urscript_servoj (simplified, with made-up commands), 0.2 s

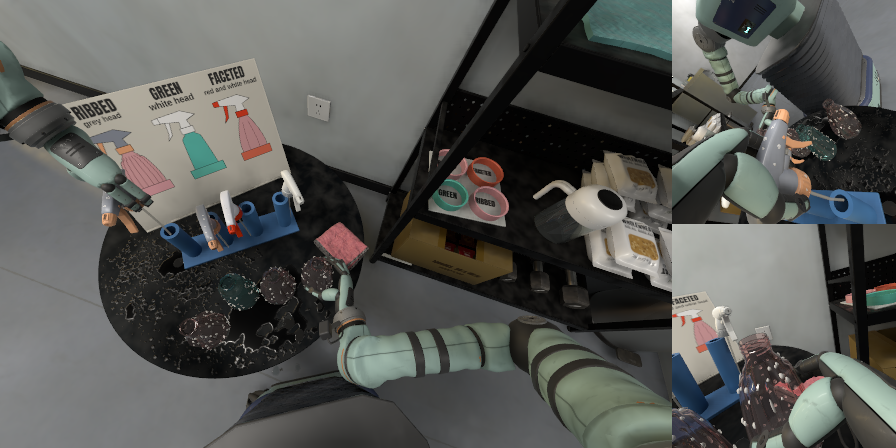R joints 43 40 -75 117 105 93 -45, 468 -57 80, 58 64 -50, 74 -67 0, 65, tips 12 4 105, 18 80 106, 3 82 105. L joints 76 57 -27 80 155 -137 -37, 596 244 259, 0 0 -100, 60 80 0, 26, tips 13 -18 105, 19 -57 105, 4 -58 105. Torso joints 11. Base. Head -12 34. Camera 335 -17 636, 41 -17 -90, -17 -98 10
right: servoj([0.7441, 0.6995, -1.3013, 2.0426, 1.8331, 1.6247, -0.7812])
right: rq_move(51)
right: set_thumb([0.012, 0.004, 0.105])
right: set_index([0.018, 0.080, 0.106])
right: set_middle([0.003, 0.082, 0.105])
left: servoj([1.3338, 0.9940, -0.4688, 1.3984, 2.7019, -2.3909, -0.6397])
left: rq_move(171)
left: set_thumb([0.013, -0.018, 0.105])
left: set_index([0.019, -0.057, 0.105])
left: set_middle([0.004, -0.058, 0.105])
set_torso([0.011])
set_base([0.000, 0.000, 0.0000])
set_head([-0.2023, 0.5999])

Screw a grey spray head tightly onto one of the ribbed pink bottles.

right: servoj([0.6482, 0.5852, -1.2584, 2.0089, 1.6736, 1.7967, -0.8734])
right: rq_move(96)
right: set_thumb([0.014, 0.031, 0.101])
right: set_index([0.018, 0.063, 0.106])
right: set_middle([0.004, 0.072, 0.105])
left: servoj([1.3501, 1.0538, -0.4599, 1.4915, 2.7203, -2.3092, -0.5421])
left: rq_move(218)
left: set_thumb([0.015, -0.045, 0.095])
left: set_index([0.017, -0.040, 0.099])
left: set_middle([0.004, -0.047, 0.101])
set_base([0.000, 0.000, -0.0001])
